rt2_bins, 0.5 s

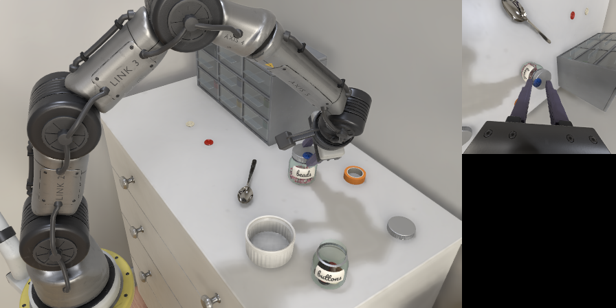R 456 -146 84, 43 44 -79, 51 60 62, 28. Camera -191 -468 635, 61 49 -62, 62 -78 -1

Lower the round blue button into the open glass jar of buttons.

0 128 128 134 149 119 132 166
